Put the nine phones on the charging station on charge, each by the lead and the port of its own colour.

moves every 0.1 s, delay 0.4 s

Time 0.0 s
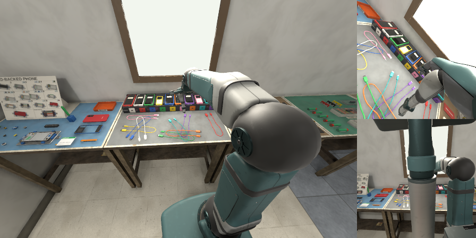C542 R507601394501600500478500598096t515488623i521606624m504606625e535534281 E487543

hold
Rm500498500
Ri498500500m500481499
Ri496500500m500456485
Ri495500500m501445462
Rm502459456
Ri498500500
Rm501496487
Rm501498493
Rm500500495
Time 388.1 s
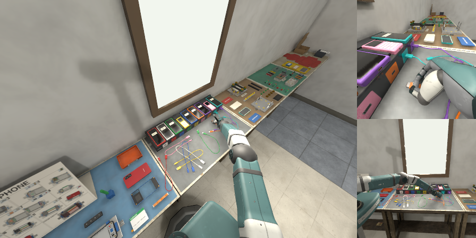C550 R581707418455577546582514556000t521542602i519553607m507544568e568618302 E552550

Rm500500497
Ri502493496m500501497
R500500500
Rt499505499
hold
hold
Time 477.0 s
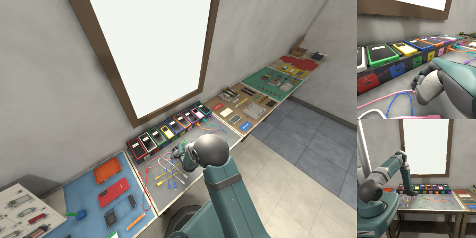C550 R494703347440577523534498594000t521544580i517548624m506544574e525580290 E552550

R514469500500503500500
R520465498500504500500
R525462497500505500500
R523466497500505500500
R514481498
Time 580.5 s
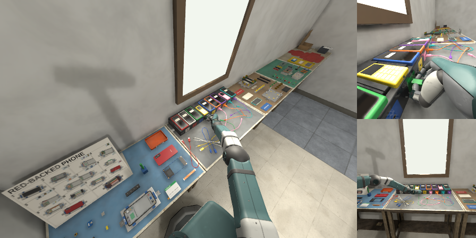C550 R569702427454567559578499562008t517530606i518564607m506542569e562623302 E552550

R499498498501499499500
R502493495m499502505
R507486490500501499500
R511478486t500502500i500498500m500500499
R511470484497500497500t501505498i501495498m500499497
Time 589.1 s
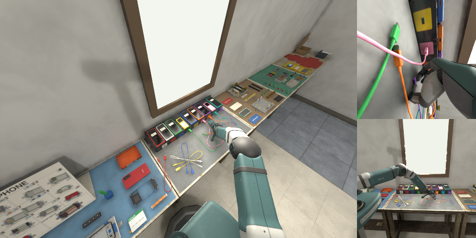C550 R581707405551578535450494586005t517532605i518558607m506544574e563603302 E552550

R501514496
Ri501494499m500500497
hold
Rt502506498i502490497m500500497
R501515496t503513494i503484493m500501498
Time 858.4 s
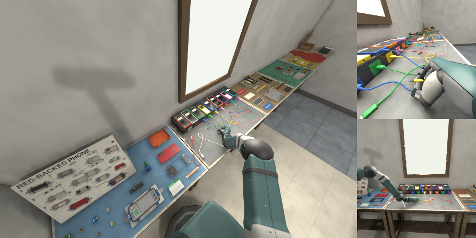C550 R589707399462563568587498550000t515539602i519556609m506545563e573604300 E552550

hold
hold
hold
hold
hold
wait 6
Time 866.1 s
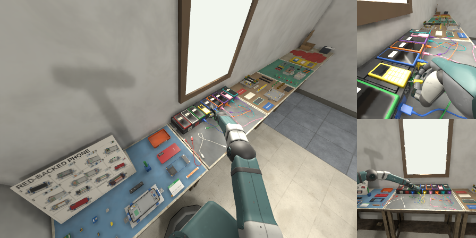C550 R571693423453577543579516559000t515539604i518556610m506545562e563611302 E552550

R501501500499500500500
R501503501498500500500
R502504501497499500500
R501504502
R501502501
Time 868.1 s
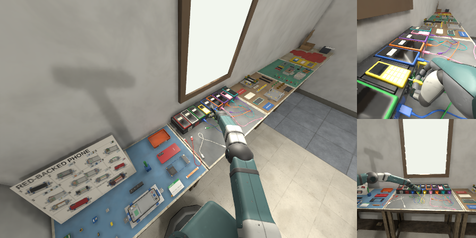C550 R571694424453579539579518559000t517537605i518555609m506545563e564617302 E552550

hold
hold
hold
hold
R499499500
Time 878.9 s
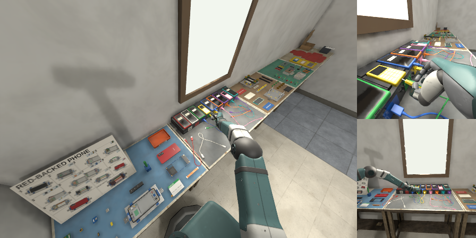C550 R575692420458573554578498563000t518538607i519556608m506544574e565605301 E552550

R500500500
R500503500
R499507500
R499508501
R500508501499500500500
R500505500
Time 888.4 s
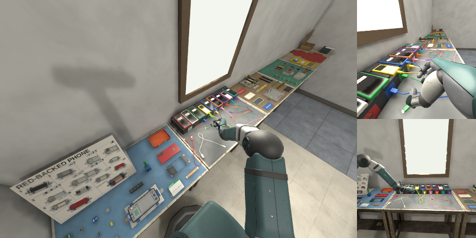C550 R572684395457568560580497560020t517523607i517571608m507544574e564579294 E552550

hold
hold
B496500500
B485500500
B470500499
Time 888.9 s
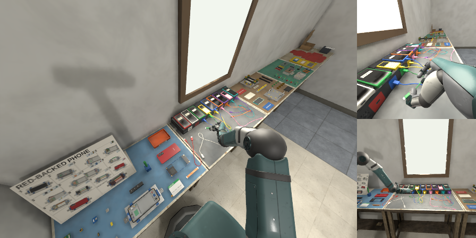C550 R569685391456567560580498560020t517523607i517571608m507544574e563579293 E552550

B456500499
B446500499
B441500499
B441500499
B446500499
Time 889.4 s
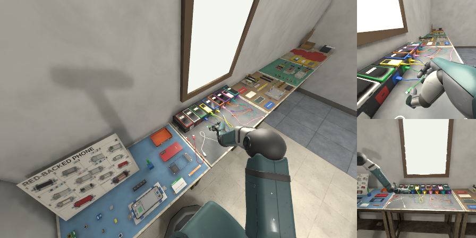C550 R569685391456567560580498560020t517523607i517571608m507544574e563579293 E552550

B457500499
B471500499
B486500499
hold
hold
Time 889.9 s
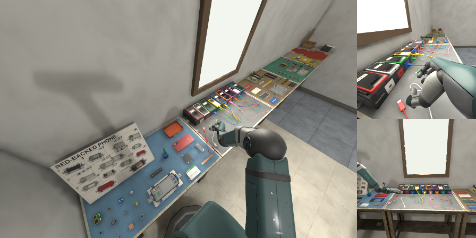C550 R570685391457567561580497560020t517523607i517571608m507544574e564579294 E552550

hold
hold
R493512508500499500500
R486524517500497500500
R482531521500497500500
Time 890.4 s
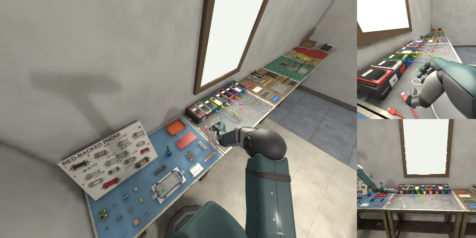C550 R569685391456567560580498560020t517523607i517571608m507544574e563579293 E552550

R483529520500497500500
R488526514500498500500
R493524509
R497521505
R500517502500500500500
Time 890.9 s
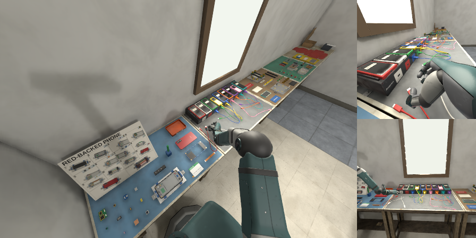C550 R563696398454567558577498563020t517523607i517571608m507544574e561591299 E552550

R502512501
R503508501
R502504501
Rt500501500
hold
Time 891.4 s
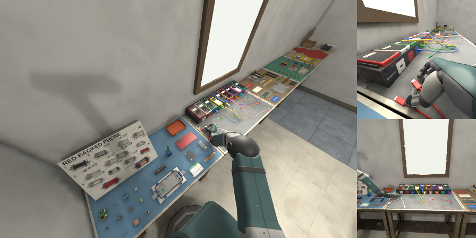C550 R561706401453567558577498564020t517523607i517571608m507544574e560601301 E552550

hold
Rt500505500i501495500
hold
Ri501495500
R502501500i500495500
Rt499502500i500495500
Rt499498500i501495500
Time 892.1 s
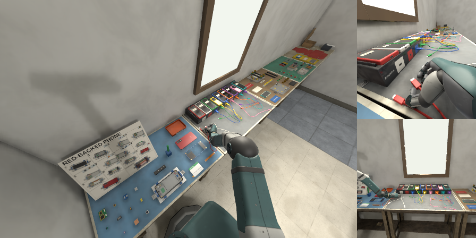C550 R561707402453567558577498564018t518524607i517569608m507544574e560602302 E552550

R501502500i501495500
R500505500i501495500
R500507500i500495500
R500509500i500495500
R499510499t498499500i500495500
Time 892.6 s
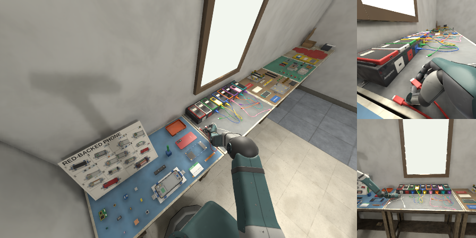C550 R562707402453567558577498564012t518526607i518562608m507544574e561602302 E552550

R499511499i501495500
R498512499i501495500
R498513499t498501500i500499499
Rt498508498i501494496m500500499
Rt499516495i502488491m500500497
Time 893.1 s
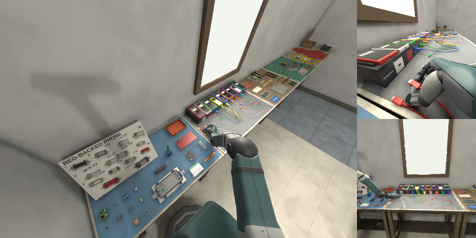C550 R562707403454566559577497564011t519524606i519556608m506544574e561604302 E552550

Rt499520492i503484488
R497512499m500500497
Rm500500497
Rt498516490m500500497
Rm501500497
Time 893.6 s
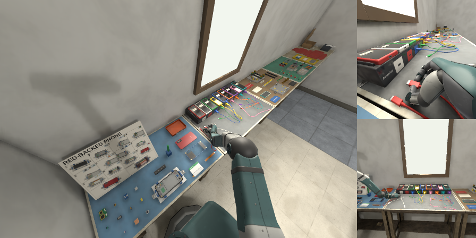C550 R563708403454567559577496564007t521528607i519555607m506544573e561604303 E552550

hold
Rm500500497
R498513500499501502500t499519487i504479484m500500497
R498513500501502504500t499520486i505478483m500500497
R498513500501503505500m500500497
hold
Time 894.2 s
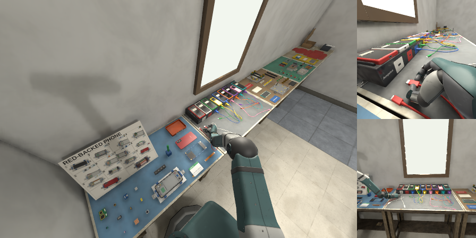C550 R562708403454566559577496564005t521530608i519556608m506545568e561604303 E552550

R498513499i505478483m501500497
hold
hold
R497510499496500501500
R497506499494499499500t499519486i505479484
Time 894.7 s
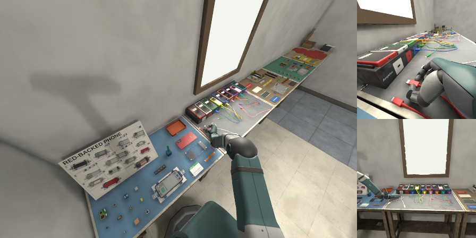C550 R563707403453563562578497562006t521530608i519556608m506546565e561605303 E552550

R498503499494498498500
R499498500494498498500
R504490504
R509481508498501499500t498517487m500500499
R508484506t498513490i504481486
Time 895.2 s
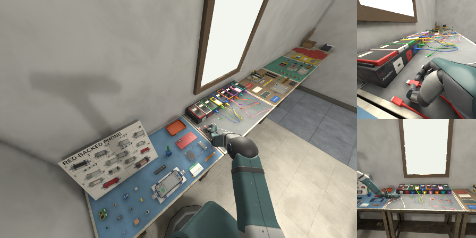C550 R562707402454568556577499564005t521531608i519557609m507545563e561602302 E552550

Rt497509492i503485489m500501498
R500500500t497505494i503488492
Rt497504495
Rm500499501 B501500500
B510500500
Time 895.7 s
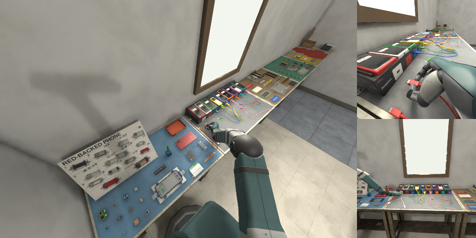C550 R565702404455571554577500564005t521531608i519557609m507546562e562598301 E552550

B525500501
B540500501
B549500502
B548500502
B539500502
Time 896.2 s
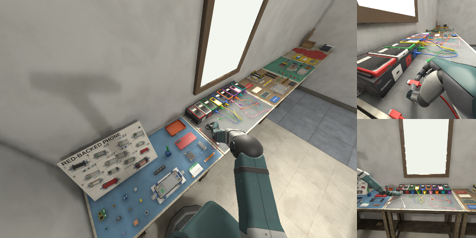C550 R566701404455570555577499564005t521531607i518557608m507545562e563598301 E552550

R499499499500500500500 B523500501
hold
hold
R499499499
hold
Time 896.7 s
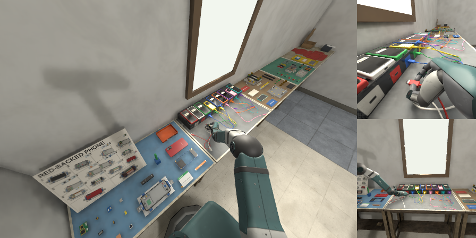C550 R564702403454571554577500564005t521531607i518557608m507545562e561598300 E552550

hold
hold
hold
R497499509502500500500
R494497517504499501500
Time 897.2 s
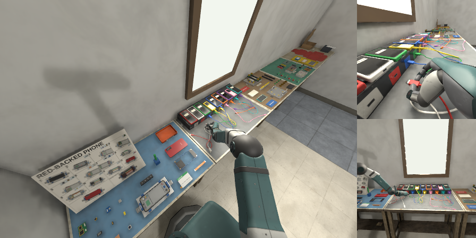C550 R565702404455570554577500564005t521531607i518557608m507545562e561598300 E552550

R494498513
hold
hold
hold
hold
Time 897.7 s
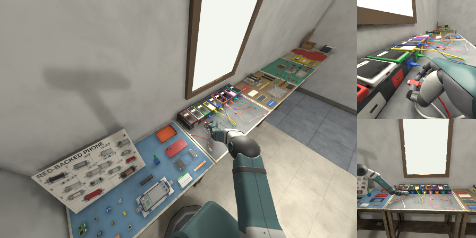C550 R563701408454568557576498564005t521531607i518557608m507545562e561601301 E552550

R496501508504499499500
R493503514507498498500
R493503513506498498500
R496501508t497504496
R497499504
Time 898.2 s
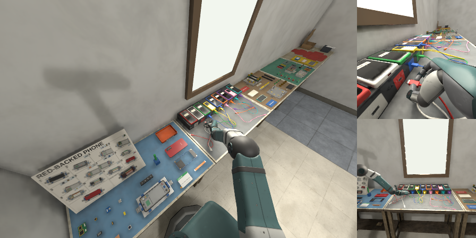C550 R562701411454567558576495565005t521531607i518557608m507545562e560603302 E552550

R498499502500499500500
R498499501i502489493
R499499501
R499498500
R499498500
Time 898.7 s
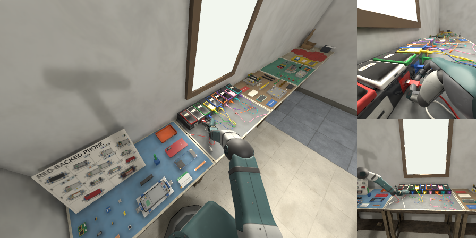C550 R560702414454565560574492566006t520530607i518557608m507545562e559607302 E552550

Rt498503497
R499500501t499506496i503487491
Rt499508495i503485490
R499501502t499506496i503487492
Rt499508494i503485490
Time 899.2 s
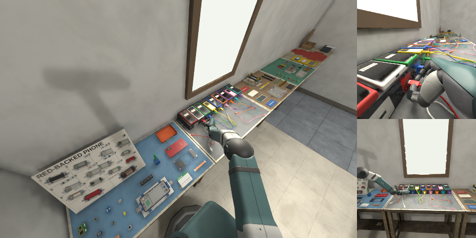C550 R560701414454565560574492566006t519530607i518557608m507545562e559607302 E552550

Rt500510493i504483488
Rt500513492i504482487
Rt500515491i505480485
Rt500516490
Rt500514491i505481486
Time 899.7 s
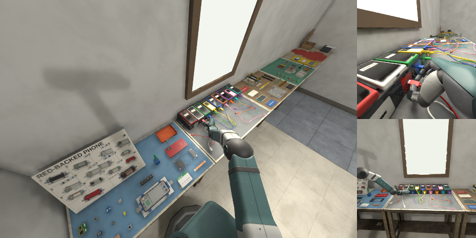C550 R559701414453565560574492566006t520530608i518557608m507545562e559607303 E552550

Rt500510493i504484489
R499499502t499507495i503486491
Rt499505496i503487492
R499499502500499499500t499504496i503489493
Rt499503496i502489493
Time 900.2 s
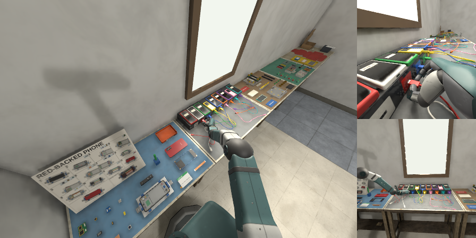C550 R559701414453565560574492566005t520531608i518557608m507545562e559607303 E552550

R498500502t499501497i500489493
Rt499505497i497487495
hold
Ri502488496
Ri502488494
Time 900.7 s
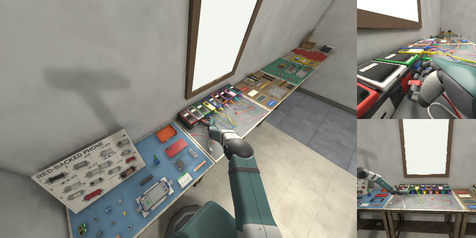C550 R559701415454566560574491567006t519530607i518557608m507545562e559607303 E552550

R499501501500500500500t500508495i503486492m500500501
Rt501516490i505479485m500500502
Rt502524483i507472477
R499500502t502525483i507472476
R498500503t502525482m500500499
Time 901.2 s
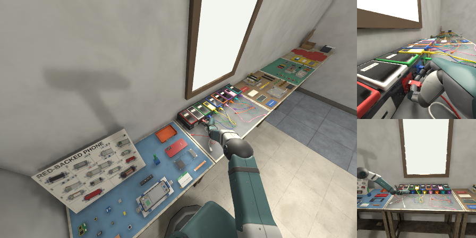C550 R559701415454565560574491567005t519531608i518557610m507545563e559608303 E552550

R497500504
R496499504
R496499505
R496499506500499500500
R495499506
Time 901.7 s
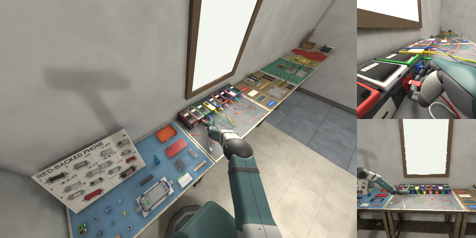C550 R559701415453565560574492567005t519532608i518557610m507545563e558608303 E552550

R494499506
R494499506
hold
R496500504
hold
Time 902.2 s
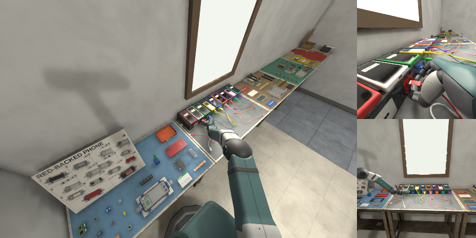C550 R558701416453565559574492567004t517533607i518559610m507545563e558608303 E552550

R498500502
hold
hold
R499500501498500501500
R500500500495501502500t502523484i507471477
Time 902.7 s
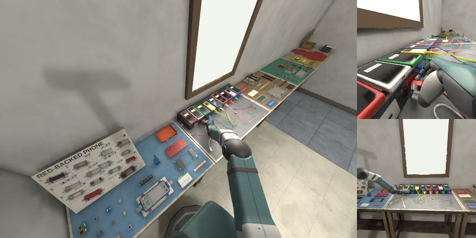C550 R557701417453565559573492567004t519533607i518559611m507545563e558609303 E552550

R500500500494501502500t500512494i503484491
R500500499t500500499i499500500
Rt500498500i499502500
Rt500495500i499505500
Rt499489500i499512498m500499503
